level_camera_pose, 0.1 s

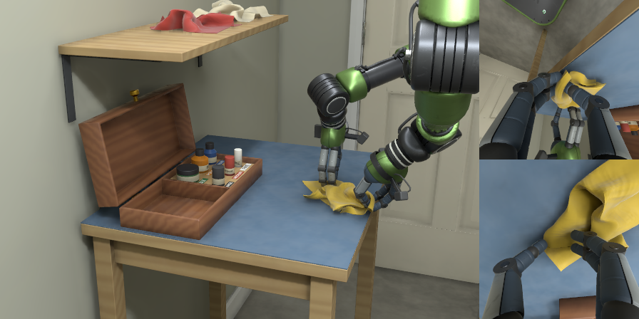R 224 537 1386, 0 100 -2, -38 -2 -93, 36, tips 0 -27 146, 12 26 147, -12 26 147. L 290 531 1227, -10 87 49, -98 0 -20, 0, tips 0 8 146, 12 -4 147, -12 -4 148. Base. Camera 559, 0 33 94, 100 0 0
R556634597500600498462498407036t500500500i500500500m500500500 L573633557490587549402500480000t500500500i500500500m500500500 B500500500

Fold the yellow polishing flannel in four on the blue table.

Lt500481490i500515493m500516492
